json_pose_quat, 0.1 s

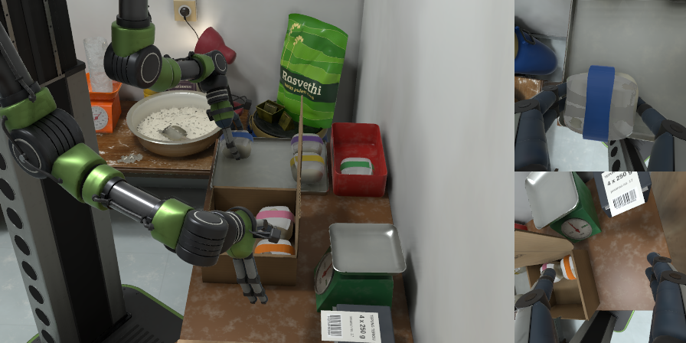R 582 -7 187, 17 44 -88, 40 -85 -35, 126, tips 0 -75 146, 12 74 147, -12 74 147. L 136 449 37, 21 26 -94, 61 -79 -9, 84, tips 0 52 145, 12 -48 147, -12 -50 146. Base. Camera 1142 -751 1098, -49 63 -60, 79 61 0
{"right": {"position": [0.582, -0.007, 0.187], "rotation": [0.208, -0.952, -0.182, -0.130], "gripper": 0.126, "thumb": [0.000, -0.075, 0.146], "index": [0.012, 0.074, 0.147], "middle": [-0.012, 0.074, 0.147]}, "left": {"position": [0.136, 0.449, 0.037], "rotation": [0.093, -0.934, -0.314, -0.141], "gripper": 0.084, "thumb": [0.000, 0.052, 0.145], "index": [0.012, -0.048, 0.147], "middle": [-0.012, -0.050, 0.146]}, "base": [0.000, 0.000, 0.000]}

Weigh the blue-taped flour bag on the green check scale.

{"left": {"position": [0.135, 0.450, 0.044], "gripper": 0.066, "thumb": [0.000, 0.040, 0.145], "index": [0.012, -0.040, 0.147], "middle": [-0.012, -0.041, 0.146]}}
